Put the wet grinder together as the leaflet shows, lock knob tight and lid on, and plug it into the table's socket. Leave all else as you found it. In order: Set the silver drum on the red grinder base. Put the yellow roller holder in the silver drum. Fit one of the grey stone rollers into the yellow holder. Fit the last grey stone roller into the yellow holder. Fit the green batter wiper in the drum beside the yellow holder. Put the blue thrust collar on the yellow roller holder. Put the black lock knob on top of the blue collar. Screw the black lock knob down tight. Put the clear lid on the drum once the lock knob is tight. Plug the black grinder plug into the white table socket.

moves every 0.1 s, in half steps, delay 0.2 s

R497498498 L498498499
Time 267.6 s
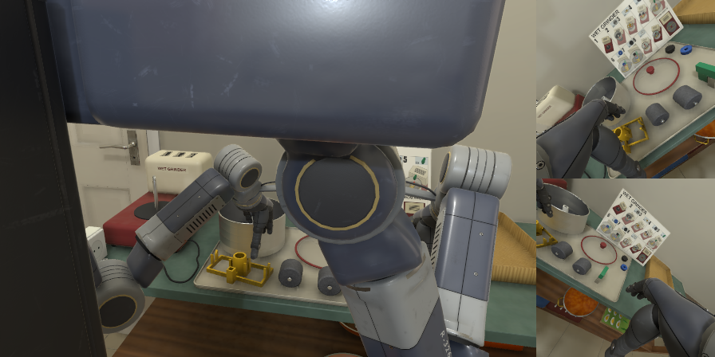C519 R571584385500600500523500597096t515488623i521606624m504606625r487607622l472604602e549591313 L499597427500600500477500403096t515512623i521394624m504394625r487393622l472396602e438592370

hold
R498498499 L497500498i501500500r500511501l500502501
Li502500500m501500500r500542494l502524507
Li502500500m502500500r502563467l506554496
Lr503551448l507561468
Ll505539455
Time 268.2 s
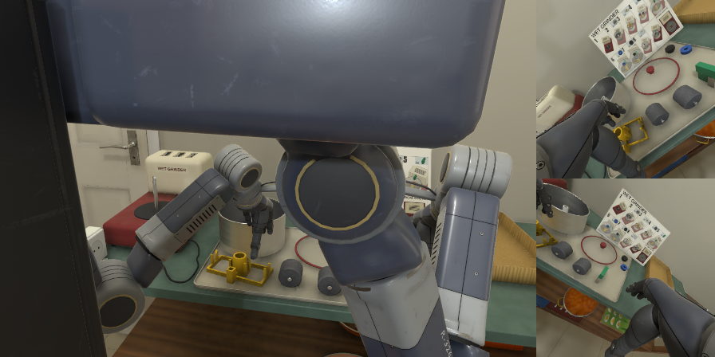C519 R571584385500600500523500597096t515488623i521606624m504606625r487607622l472604602e549590313 L499597427500600500477500403096t515512623i522395624m505394625r487422620l473411608e438592370

Ll501511465
Ll500499483
Lr500500495
Ll501500497
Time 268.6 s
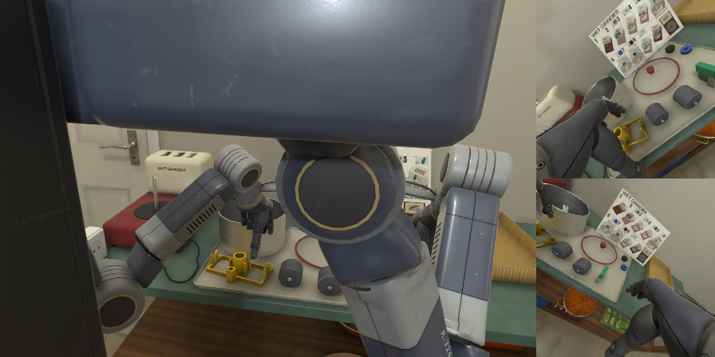C519 R571584385500600500523500597096t515488623i521606624m504606625r487607622l472604602e549590313 L499597427500600500477500403096t515512623i523394624m506394625r490460571l478461564e438592370

Ri501500500r500489501l500498501
Ri502500500m501500500r500458494l502476507
Ri502500500m502500500r502437467l506446496
Rm502500500r503449447l507439468
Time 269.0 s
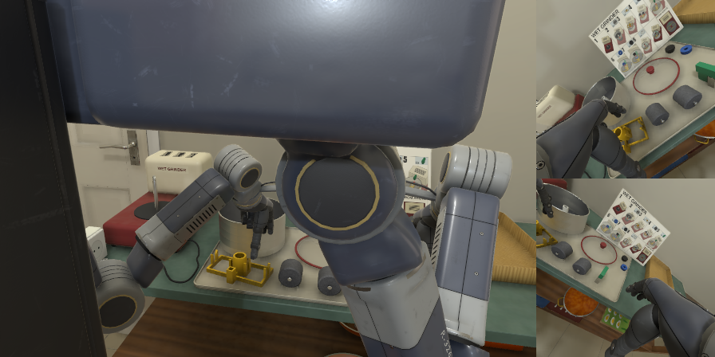C519 R571584385500600500523500597096t515488623i522605624m504606625r487600622l472602603e549590313 L499597427500600500477500403096t515512623i523394624m506394625r490460567l479461560e438592370

Rr502476456l505461455
Rr501496479l501489465
Rl500501483
Rr500500498
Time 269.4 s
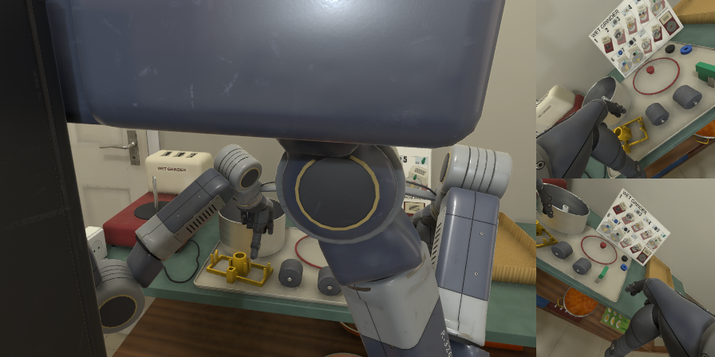C519 R571584385500600500523500597096t515488623i523606624m506606625r490539571l478538566e549590313 L499597427500600500477500403096t515512623i523394624m506394625r490460567l479461560e438592370

Rr500501496l501500497 B502503501
B507512502
Rr500500498 B514523504
Rr500500499 B521534507
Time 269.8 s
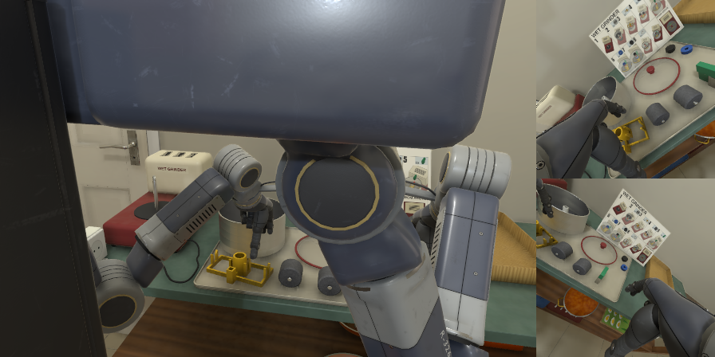C519 R571584385500600500523500597096t515488623i523606624m506606625r490540568l479539560e548590313 L498597427500600500477500403096t515512623i523394624m506394625r490460567l479461560e437592370

B527543509
B530549509
B531551509
B531551510
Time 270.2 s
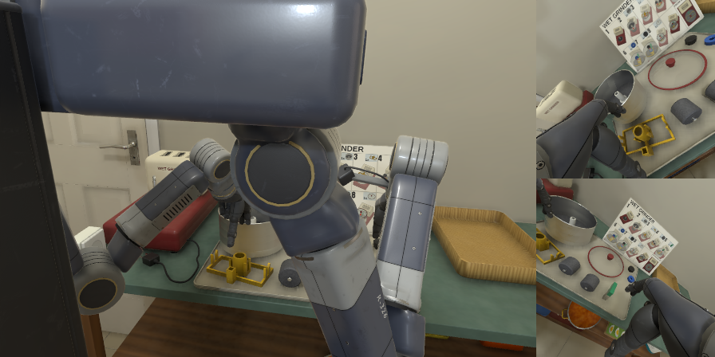C519 R555584401500600500521500598096t515488623i523606624m506606625r490540566l479539560e537590327 L482597442500600500479500402096t515512623i523394624m506394625r490460567l479461560e424592381

B529548510
B526543508
B521535507
B515525505
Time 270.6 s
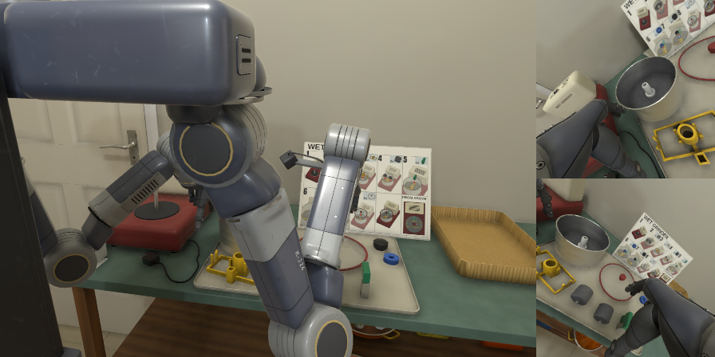C519 R534584422500600500518500598096t515488623i523606624m506606625r490540566l479539560e518590347 L460597460500600500482500402096t515512623i523394624m506394625r490460567l479461560e404592398

B509513503
hold
hold
hold
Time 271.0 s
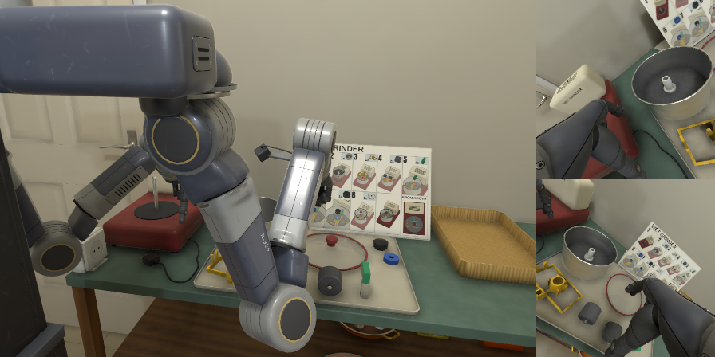C519 R524584431500600500516500599096t515488623i523606624m506606625r490540566l479539560e508591358 L449597468500600500483500401096t515512623i523394624m506394625r490460567l479461560e393592407

hold
hold
R492500511500492497500t500503501i500494501m500497500 L497500505502508501500t500497501i500506501m500503500
R492502519499484494500t500511501i500485501m500488500 L504498508502516504500t500489501i500515501m500512500
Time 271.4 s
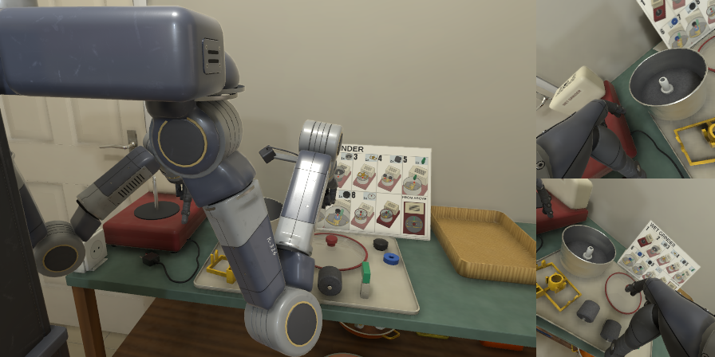C519 R526584430500600500517500599096t515488623i523606624m506606625r490540566l479539560e508590357 L451597467500600500483500401096t515512623i523394624m506394625r490460567l479461560e394592407

R493504527500476493500t500512501i501486501m500488500 L510496510503524507500t500488501i501514501m500512500
R490506535500470490500t500512500i501489500m500488500 L511496515503530510500t500488500i501511500m500512500
R488506541500468490500t500511500i500489500m500488500 L512496518503532510500t500489500i500511500m500512500
R487506542503466490500t500513500i500489500m500488500 L510496520504534508500t500487500i500511500m500512500
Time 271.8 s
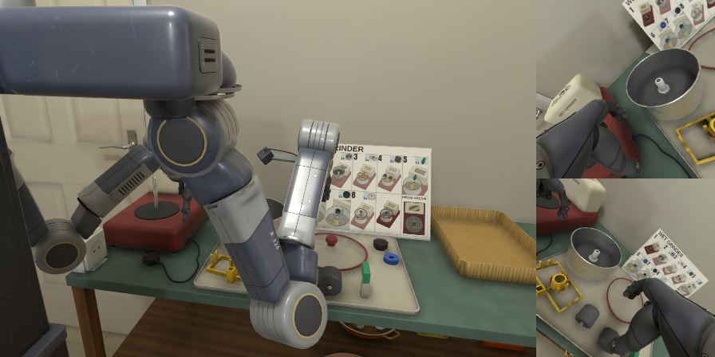C519 R524585437505600499499501600077t515500624i524590626m506594625r490540566l479539560e512589359 L452597471494600502467500406076t515500624i524410626m506406625r490460567l479461560e394591409

R487506542503466490500t500514500i500489500m500488500 L509496519506534509500t500486500i500511500m500512500
R486506540503466490500t500512500i500488500m500488500 L510496517507534507500t500488500i500512500m500512500
R486506540504466488500t500510500i500493500m500488500 L510496517507536507500t500490500i500507500m500512500
R488506541505464489500t500509500i500494500m500495500 L510496517507536507500t500491500i500506500m500505500
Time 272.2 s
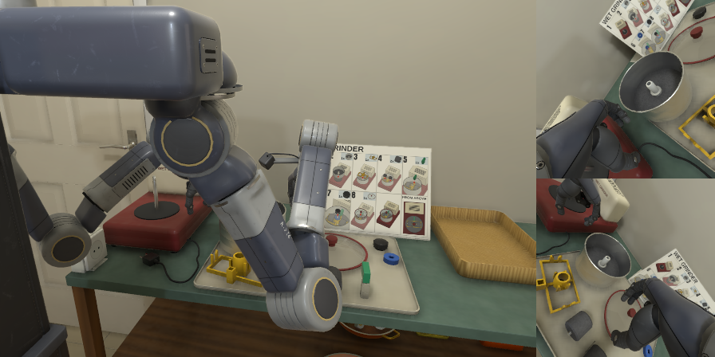C519 R522587446512599502477501597050t515514624i524578626m506580625r490540566l479539560e517586362 L455596475489599507446500416050t515486624i524422626m506420625r490460567l479461560e394590412

R488506541504464491500t500502500i500497500m500495500e527482517 L510496517508534506500t500498500i500503500m500505500
R488506541506466492500t500503500e526480519 L510496517508534506500t500497500
R488506541507466490500t500502499i500497499m500497499l500500499 L508496516508534506500t500498499i500503499m500503499
R489506539507466490500t501511498i499494499m500494499r500501498l500500498 L510496517508534506500t501489498i499506499m500505499r500500498l500500498
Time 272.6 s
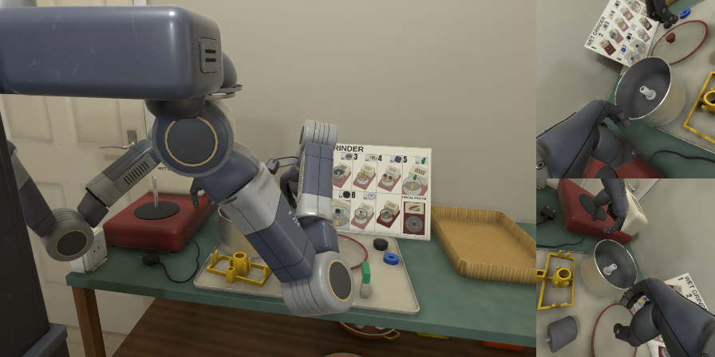C519 R520588455518598509451501587033t515522624i524570626m506571625r490540566l479539560e522583367 L457595479486598515425500433033t515478624i524430626m506429625r490460567l479461560e394588415

R488506538509466491500t500501500i500501500m501500500r500501500l500501500 L510498517509534504500t500499500i500499500m501500500r500499500l500500499
R488506541509466491500i500502501m500501501l500500501 L508498516510534503500i500498501l500500501
R489506539507466493500r500500501 L507498517512534504500l500500501
R489506539509466494500i500501500m500501500 L507498517512534504500i500499500m500499500
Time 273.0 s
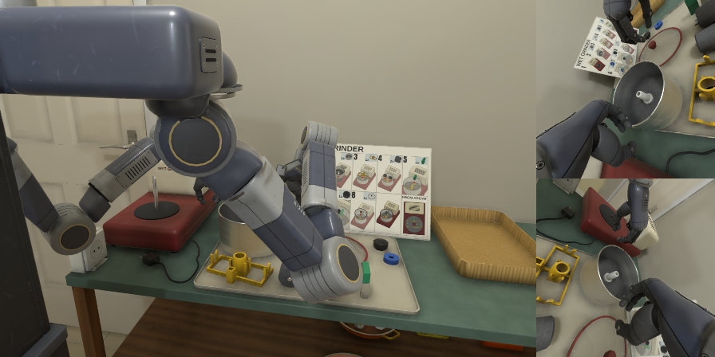C519 R518590465521596520430501572025t515528624i523567625m506568625r490541565l479539559e526579372 L460595484487596525411500455025t516472624i523433625m506432625r490460566l479461559e393587419

R489508539509466494500 L507500517510534503500
R489508539510466493500 L508502516509536501500
R490510537511464495500 L507502517510536500500
R490512537511464495500 L506506516512534501500
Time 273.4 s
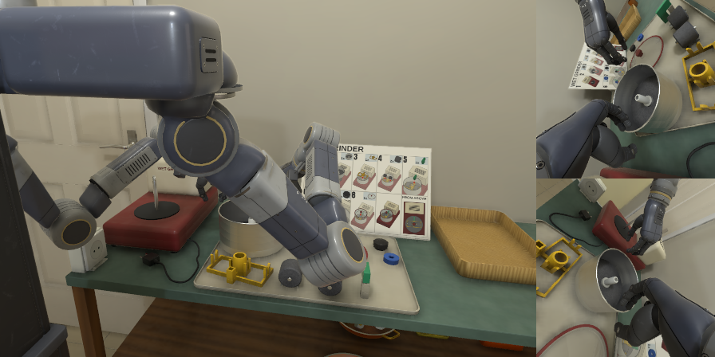C519 R516592476518593532412501548030t515525624i524569625m506569625r490541566l479539560e530575380 L463595489494593537401500484030t515475624i524431625m507431625r490459567l479461560e392585423

R493518534511468495500 L505510513510532500500
R493522527510470497500 L503512510508530499500
R494520515508476499500 L499512504508524499500
R497516505506484499500 L497510500506516499500
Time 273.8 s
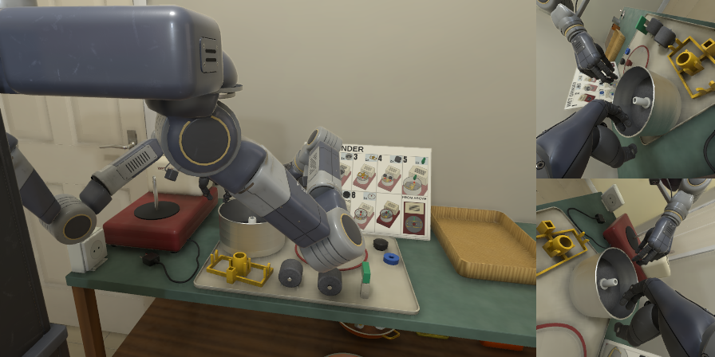C519 R514596483512590542404500527030t515525624i524569625m506569625r490541566l479539560e530573385 L465597493503590543400500506030t515475624i524431625m507430625r490459567l479461560e391584425

R498508499503492500500 L500504497503508500500
hold
hold
hold
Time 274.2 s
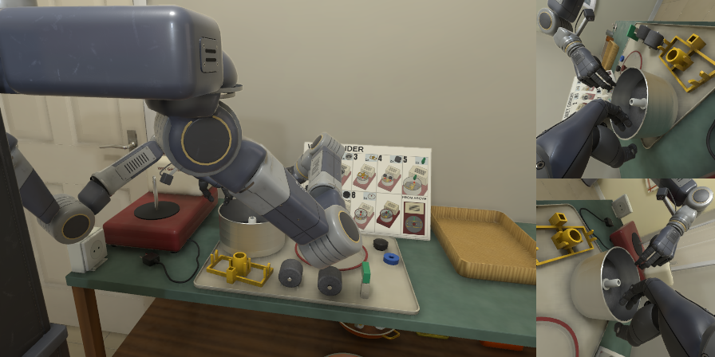C519 R514599485508588546401500517030t515525624i524569625m506569625r490541566l479539560e530573388 L465599493508588546401500516030t515475624i524431625m507430625r490459567l479461560e389584425

hold
hold
R497498498 L495498497
R496496495
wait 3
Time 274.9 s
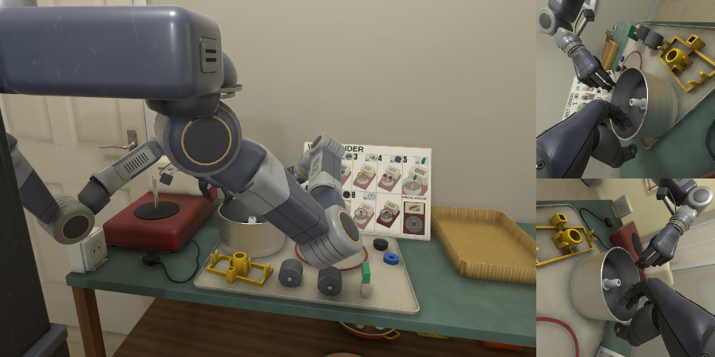C519 R514598485508588546401500517030t515525624i524569625m506569625r490541566l479539560e530573387 L465599493508589546401500516030t515475624i524431625m507430625r490459567l479461560e389584425

R503514500t500505500i500495500m500495500e503498500 L502514497501502498500t500495500i500505500m500505500
R507530500501498498500 L505528496
R506538499t500505500i500495500m500495500 L505538496t500495500i500505500m500505500
R498540499t500504500i500495500m500495500 L501540498t500496500i500505500m500505500
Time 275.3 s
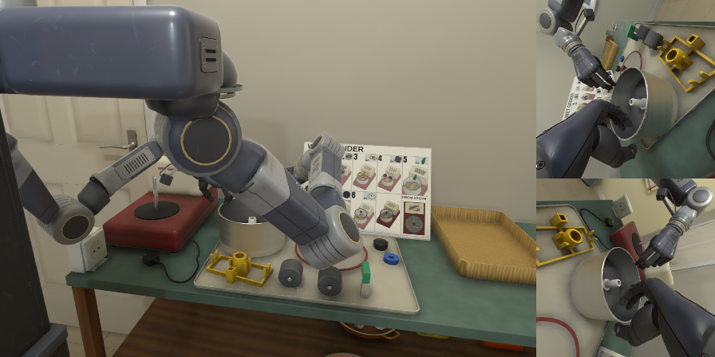C519 R515601485508589546401500517025t515527624i524567626m506567625r490541566l479539560e530573387 L465601493508588546401501517025t515473624i524433626m507433625r490459567l479461560e389585424

R497538498t500504500i500495500m500495500 L498538499t500496500i500505500m500505500
R497532498t500504500i500495500m500495500 L497530498t500496500i500505500m500505500
R498516499t500504500i500494500m500495500 L498518496t500496500i500506500m500505500
Rt500504500i500494500m500495500 Lt500496500i500506500m500505500
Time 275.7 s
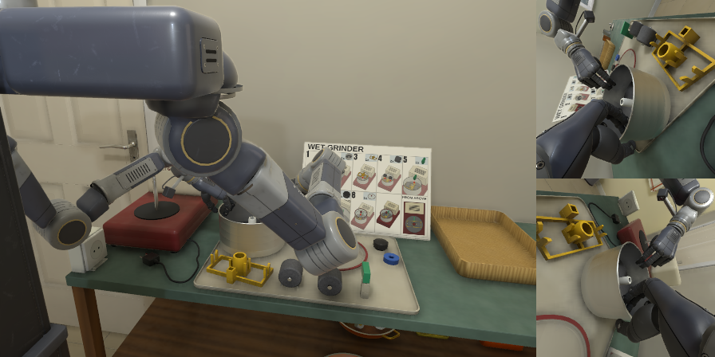C519 R515609485508588546401500516015t515531624i524562626m506561625r490541566l479539560e528575386 L466608493508588546401501517015t515469624i524438626m507438625r490459567l479461560e388586422

Rt500504500i500494500m500495500 Lt500496500i500506500m500505500
R497498498t500504500i500494500m500495500 Lt500496500i500506500m500505500
Rt500504500m500499500 Lt500496500m500505500
Rt500505500i500499499 Lt500495500i500501499m500501500
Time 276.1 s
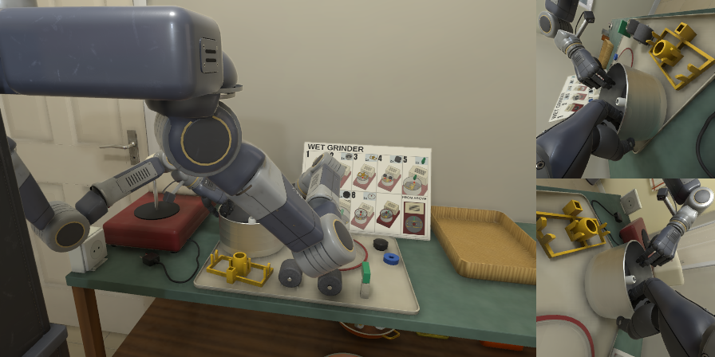C519 R515611485508588546401500516003t515537624i524555626m507555626r490541566l479539560e527576386 L466611493509588546401501517003t515463624i524445626m507445625r490459567l479461560e388587422

Rt501509497i498494497m499494497r500500499l500500499 Lt501484494i497510496m499507496r500500498l500500499
Rt503524489i496485494m499486493r500500497l500500498 Lt504469484i495518492m498515491r500500497l500500497
Rt505537477i494477489m498479487l501500497 Lt506459473i493524487m498521486l501500497
Rt506540474i493476487m497478486r500500497 Lt506460475r500500497
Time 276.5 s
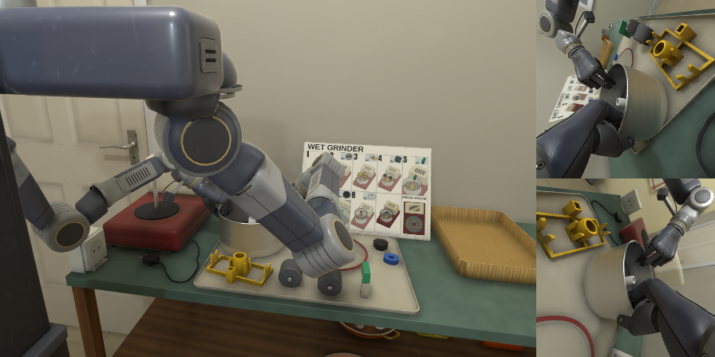C519 R515611485508588546401500516000t515539625i524553626m506555626r490541566l479539560e527576386 L466611493509588546401501517000t515461625i524447626m507447626r490459566l479461559e388587422

Rt506541475i493476488r500500497l501501497 Lt506459475i492524488m497521487r500500497l501499497
Rm497479487r500500497
Rr500500497l500500498 Li492524488r500500497l500500498
R500494497r500500497l500500498 L496494499r500500497l500500498
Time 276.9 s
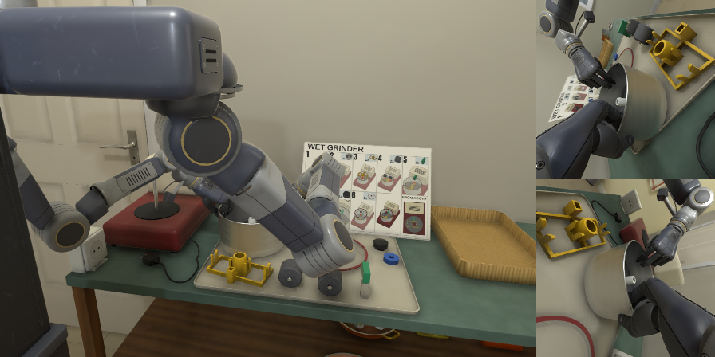C519 R515611485508588546401500516000t515540624i524551626m507552625r490540562l479540556e527576386 L466611493509588546401501517000t516460624i525448626m506448625r490460562l479460555e388587422

R498476499 L496476499
R496452499r500501497l500501498 L493452500i492524487r500499497l500499498
R486420502e521474512 L483418503
R471396499e524468517 L469396502
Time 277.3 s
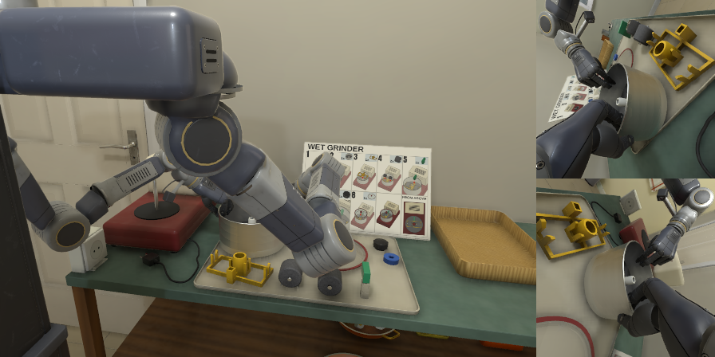C519 R515609485508589546401500516000t516540624i524551626m507553625r490540559l479540553e528575386 L466609493508589545401500517000t516460624i525448626m507448625r491460559l479460553e388586423

R453394501r499501499l500501499e519468526 L450394504r499499499l500499499
R438402507e513468534 L435404508
R426414514e508470540 L424414514
R418424515i493476487r500501499l500501499e503470547 L417422517r500499499
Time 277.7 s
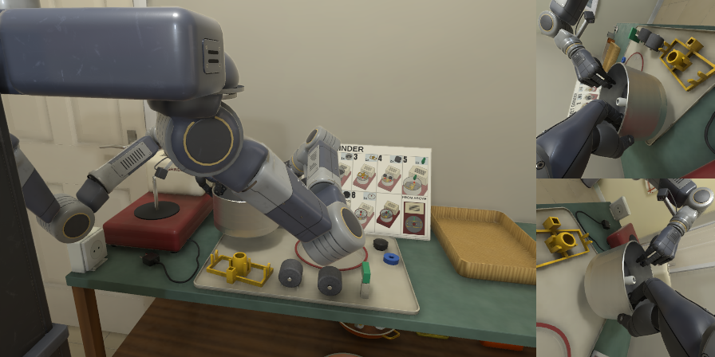C519 R509592485508588546401500516000t516540624i524551626m507553625r490541557l478541552e531571389 L461592494509588546402501517000t516460624i525448626m507448625r490459557l479459552e388584427

R414430514e498470550 L410430516
R411432515e493468554 L408434515
R411432515e491464557 L406436514
R409432514e486460561 L406434514
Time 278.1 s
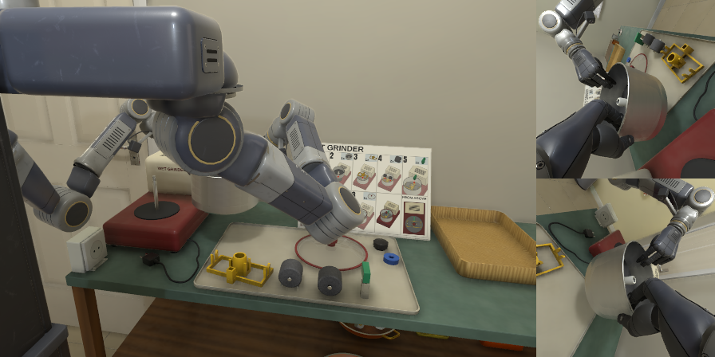C519 R492577489508589546401501516000t516540624i524552626m507553625r490542556l478542551e531565398 L444577497509588546401501517000t516460624i525448626m507448625r490458556l478458551e384580432

R409434514e482458563 L408436515
R411434515e476456564 L408436515
R411434515e469454564 L408436515
R409436514e462450564 L408438515e446456535
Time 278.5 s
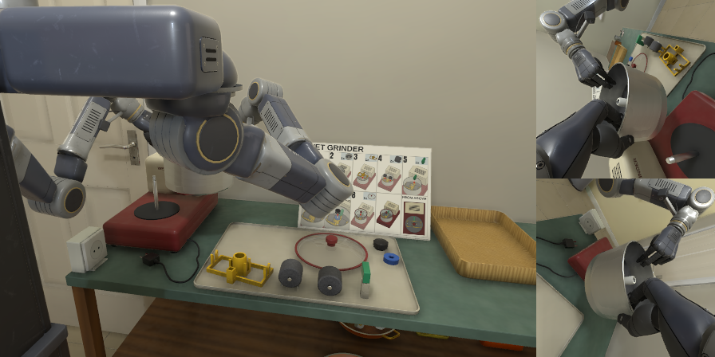C519 R470563493508589546401501516000t516540624i524552626m507552625r490543556l478542551e527554414 L422563501509588546401501517000t516460624i525448626m507448625r490457556l478458551e376574440

R406442514e456450562 L404444515e417456529
R406452514e450456556 L404454515e407458520
R416480511e453476542 L415482513e416472501
R434508509e461496526 L431510510e429490486
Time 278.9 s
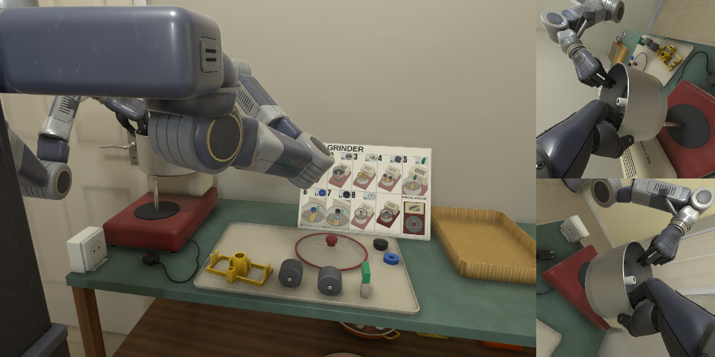C519 R450552497508589546401501516000t516540624i524552626m507553625r490543556l478542551e517544427 L402552505509588546402501517000t516460624i525448626m507448625r490457556l478458551e361565446

R463526503e479512509 L460528504e451506480
R488528499e491518499 L486530500e476514483
R502514497e498512496 L501516496e493510490
R505498496e501502498 L503500495
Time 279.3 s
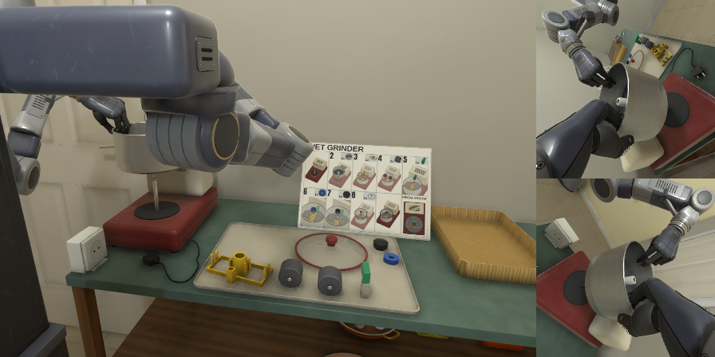C519 R438556499508589546401501516000t516540624i524552626m507553625r490543556l478542551e512546430 L389555507509588546401501517000t516460624i525448626m507448625r490457556l478458551e350566442

Re500498500
hold
R501494496 L498496496
R503504495500500500500 L501506496
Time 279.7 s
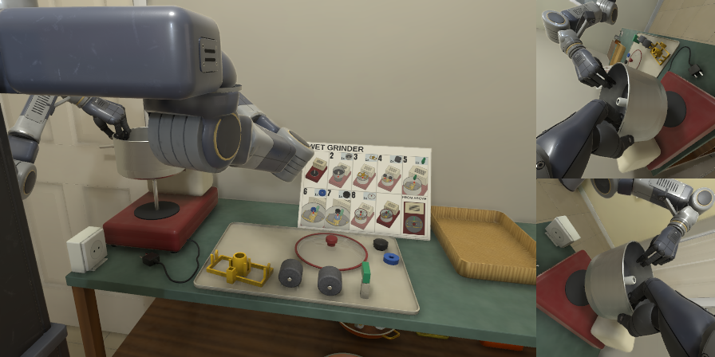C519 R438558499508588546401500516000t516540624i524552626m507553625r490543556l478542551e512546430 L389557507509588546402501517000t516460624i525448626m507448625r490457556l478458551e350566441

R506514495498500499500 L503516495497500500500
R506518495498502499500 L503522495
R506518495 L503522495
R503518495 L501520496
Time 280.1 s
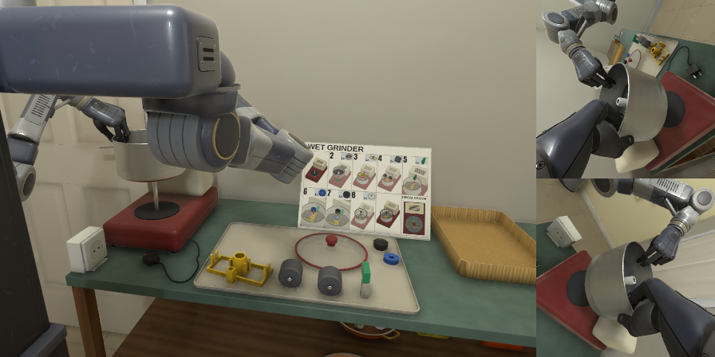C519 R438560499508589545401501516000t516540624i524552626m507553625r490543556l478542551e512548429 L389560507509589545402501517000t516460624i525448626m507448625r490457556l478458551e350567440

R503518495 L501520496
R503524495 L501524496
R502530497 L501532496
R504538498e503518490 L500540497
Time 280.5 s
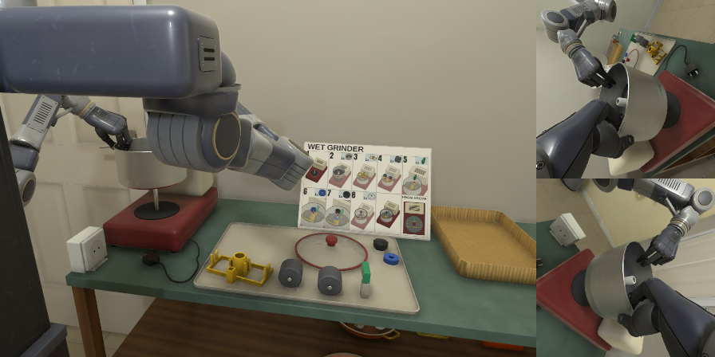C519 R438566499508589545401501516000t516540624i524552626m507553625r490543556l478542551e512551428 L390566507509589545402501517000t516460624i525448626m507448625r490457556l478458551e350571438

R503544495e502522487 L501546496
R503546495e499526484 L501548496
R502546497e498524486 L498548496
R502542497e497522488 L498544496
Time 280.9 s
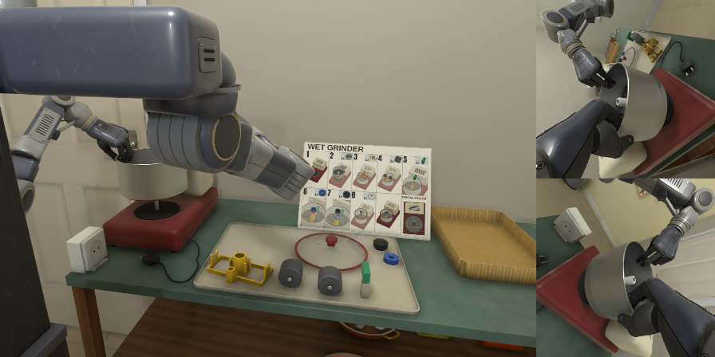C519 R438577499508589545401501516000t516540624i524552626m507552625r490543556l478542551e512558424 L390577507509589545402501517000t516460624i525448626m507448625r490457556l478458551e352577432

R503536495e495520489 L501536496
R503524495e497512493 L501526496
R502514497e498508496 L498518496
R502510497e498506496 L500514497
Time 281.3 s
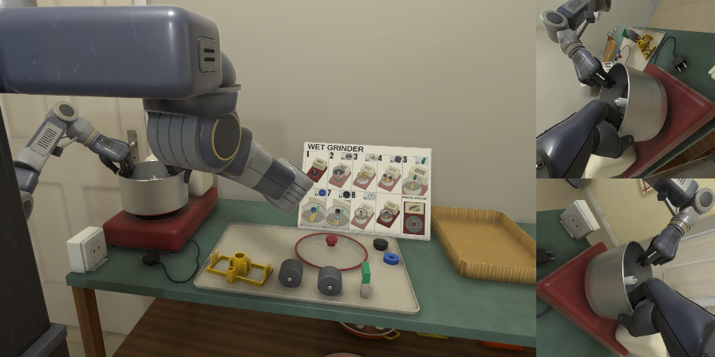C519 R438587499508589545401501516000t516540624i524552626m507552625r490543556l478542551e512563421 L390587507509589545402501518000t516460624i525448626m507448625r490457556l478458551e353581428

R503510495e500504497 L500510497t505460475i492525486
L499504494
hold
R502496497
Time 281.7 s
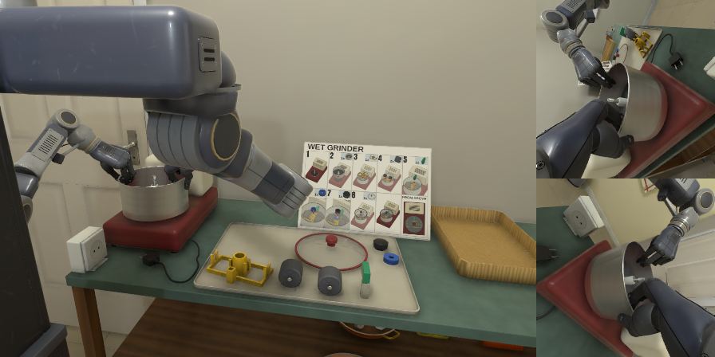C519 R438591499508589545401501516000t515540624i524552626m507552625r490543556l478542551e512564420 L390591507509589545402501517000t516460624i525448626m507448625r490457556l478458551e353582427

hold
R504500498t504532483i495482491m498484491 L498502499t504468484i494519491m498516491
Rt501512496i499494498m499494498 Lt501488496i498507497m499506497
R504500498t500499500i500501500m500501500 Lt500501500i499499500m500499500
Rt500498500i499502500m500502500 Lt500502500i499498500m500498500
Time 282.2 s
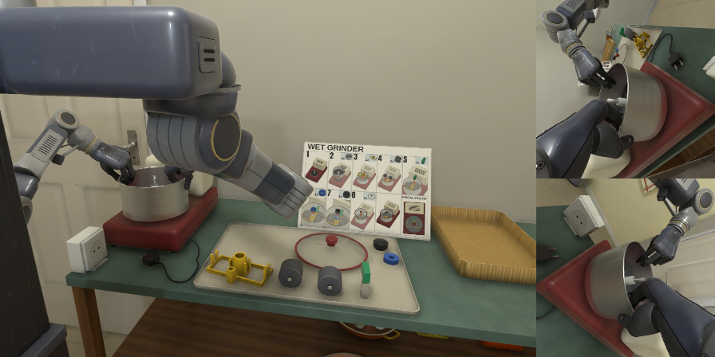C519 R438591499508589545401501516000t515540624i524552626m506553625r490543556l478542551e512564420 L390591507509589545402501518000t516460624i525448626m507448625r490457556l478458551e353582427

Rt500497500i500503500m500503499 Lt500503500i500497500m500497500
Rt500496500i500503500m500503500 L501504498t500504499i500497499m500497499
Rt500488500i499514499m500512499r500500503l501498503 Lt500511500i501488499m500488499r500500503l500500503
R500500497t500481500i500525499m500520499r500499504l501497504 Li499484498m500486499r500501504l500501503
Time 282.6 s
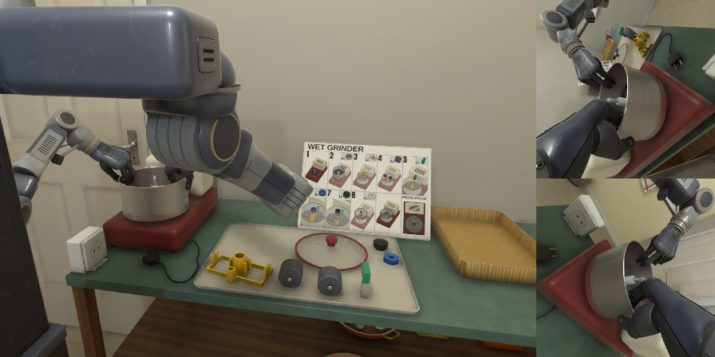C519 R439591499509589545401501517005t515536624i524556626m507557625r490543556l478542551e512564420 L389591507509589545401501517005t515464624i524444626m507444625r490457556l478458551e353582427

Rt500478500i499520499m500522500r500498507l500499504 Li499490499m500491500r500502507l501502506
Rt500486500i500514499r500499504l501498503 Li499497500r500501504l500501503
Rt500493500i500505500r500500504l501498503 Li500502501r500499503l500500503
Rr500500502l501499503 Lm500501500r500500502l500500502
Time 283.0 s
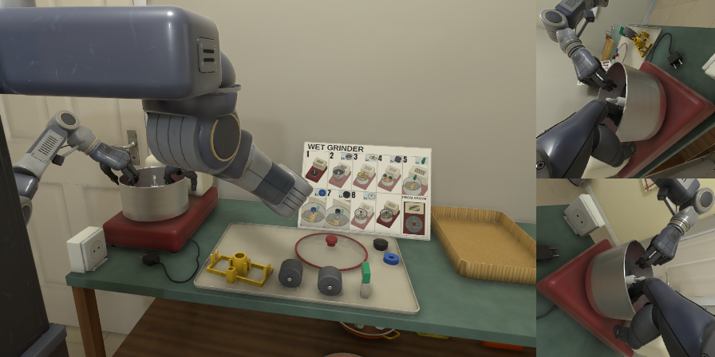C519 R438591499509589545401501517046t515517624i524578625m507578625r490541561l478540555e511564420 L389591507509589545401501517027t515473624i524431625m507432625r490459562l479460556e353582427

Rr500500502
Rr500500502 Lr500500502
Rl500500501 Lr500500502l500500501
Rr500499501l500500501 Lr500501501
Lr500501501
Ll501501501
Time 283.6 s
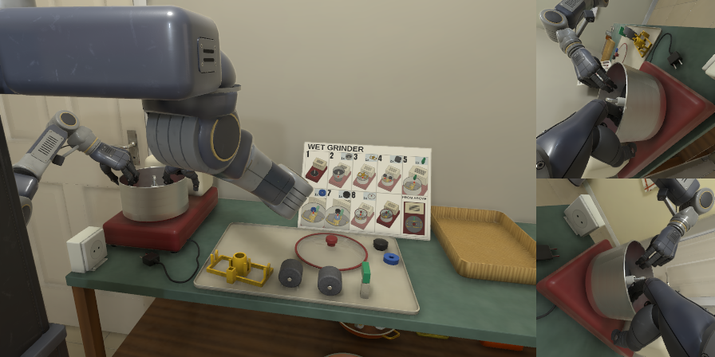C519 R438591499509589545401501517053t515513624i524581626m507581625r490540566l479539559e511564420 L389592507509589545402501517026t515474624i524433626m507433625r490460566l478460559e353582427

R501494498 L500494497
R501476498 L500476497
R501454496500498500500 L501454496
R505432493497492500500 L499436492497500500500
R512424487492484501500 L494430484494500501500
R529446467489476502500 L483442456492500501500
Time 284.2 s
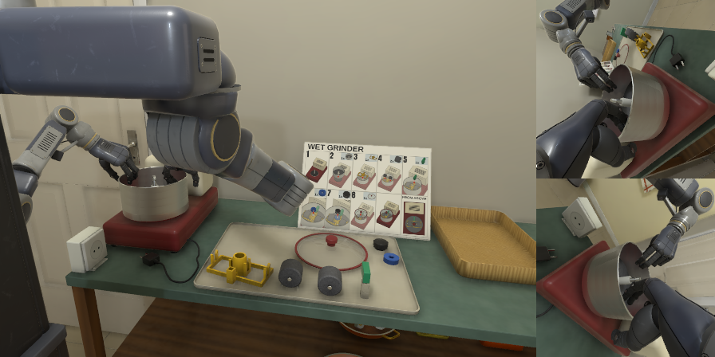C519 R439585498508589545401501515053t515513624i524581626m507581625r490540566l479539559e512560423 L389585507509589545402501517026t515474624i524433626m507433625r490460566l479461560e352579430

R546480449489472502500 L468460428488500503500e469496488
R554508442487470501500 L461478410487498505500e449502468
R553524440486468500500 L457492405485500504500e438502456
R552536441484466498500 L455500404483500503500e436502449
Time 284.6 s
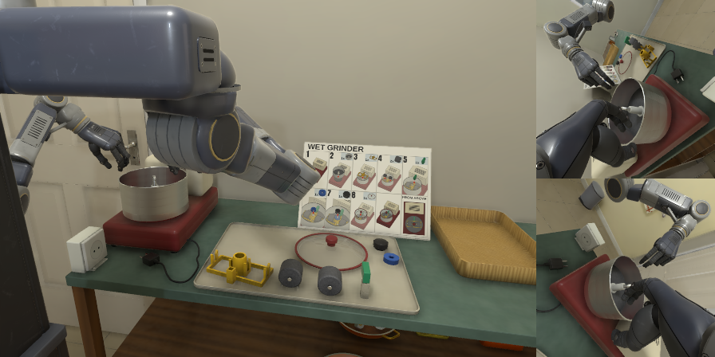C519 R446576491499592538400501497053t515513624i524581626m507581625r490540566l479539559e518558420 L384574495507592538401500517026t515474624i524433626m507433625r490460566l479461560e345577428

R552542444485466497500 L455500404483500503500e436498445
R552542444486466495500 L458502408485500504500e439494441
R551540443486468495500 L462500416486500502500e441488441
R551542443486468495500 L472500433489500502500e453486452
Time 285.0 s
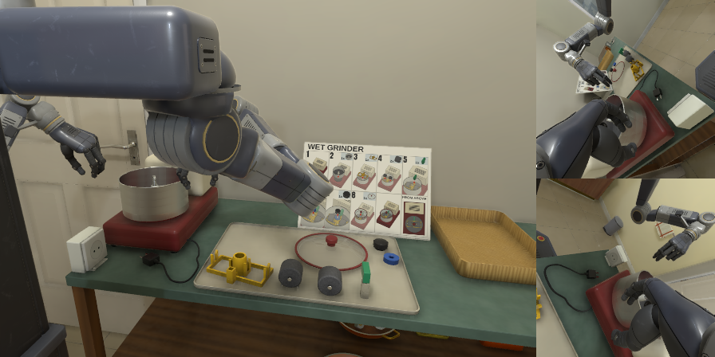C519 R456583480493596529403501475053t515513624i524581626m507581625r490540566l479539559e521561415 L376574477505595529401500516026t515474624i524433626m507433625r490460566l479461560e335578419

R551542443485466494500 L480500452492500501500e468488465
R550542444486466492500 L490500476e483492483
R550542444487468491500e516496484 L497500493
R550542444487468491500e528478485
